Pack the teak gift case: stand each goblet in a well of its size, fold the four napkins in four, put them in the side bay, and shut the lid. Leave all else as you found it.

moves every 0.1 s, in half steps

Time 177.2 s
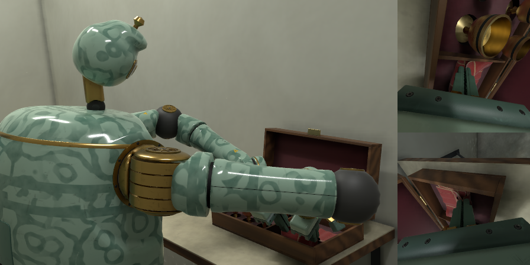C513 R561639537518583553436551443002e554574439 L547640556541586531564449557003e472564581

R488516492 L488516492
R490510493501500498500 L490510493
R493506496 L493506496
hold
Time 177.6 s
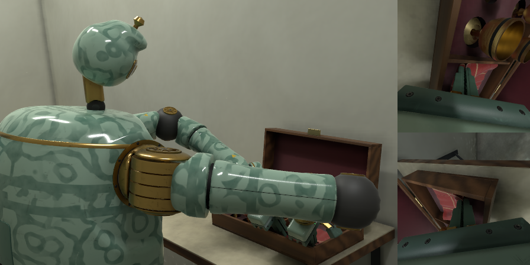C513 R559642536519583553436551443002e554576437 L545643555542585532564448556003e472565580

hold
hold
R500498500500500500510 L500500500500500500510
R502498501 L502498501
R503496504 L503496504
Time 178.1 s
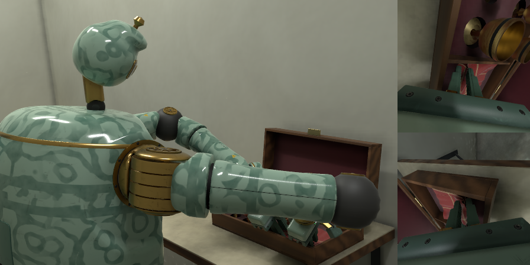C513 R559642536519583553436551443012e554576438 L545643555541585532564448556013e472565580

R504494505500500500514 L504494505500500500514
R506492505 L506492505
R507488504 L504490505
R502482496 L500482500
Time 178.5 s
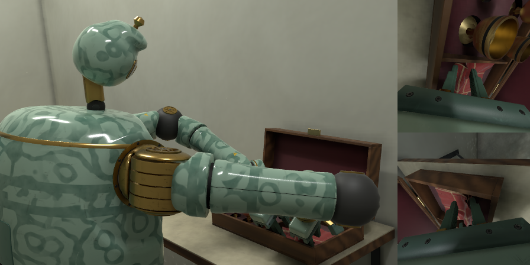C513 R560640537518583553436551443026e554575438 L546642556541585531564448556027e472565581

R497478489 L493476496
R494476486 L487474491
R493476483 L485474490
R493476483 L485474490
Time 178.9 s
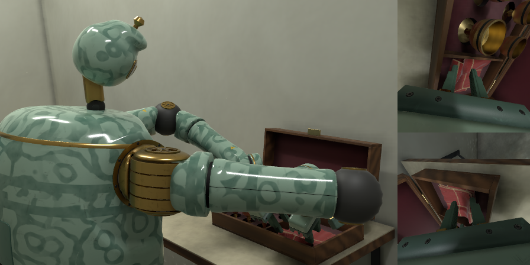C513 R560636534519583553436551443026e554573435 L544637555541585531564448556027e472561582

R490474479497500501505 L482472491497500501504
R489468469487506503500 L470468493494500508500
R486460461478510504506e504452497 L458460499490502515506
R484458456471512508500 L450456501487504520500
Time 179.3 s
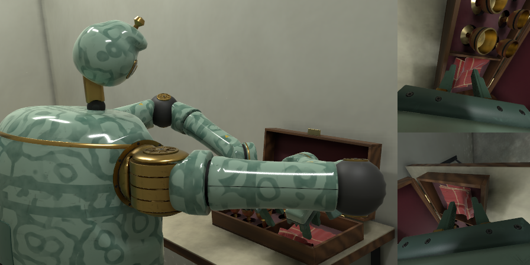C513 R557629528519587546433546441034e554567433 L538630554537589528567454558034e469555585

R484456452470514510503 L447456502486506522503
R483458451469514509500 L448456500486506522500
R484458452470514507500 L448456500486504522500
R484460456472512506500 L452460502486504520500
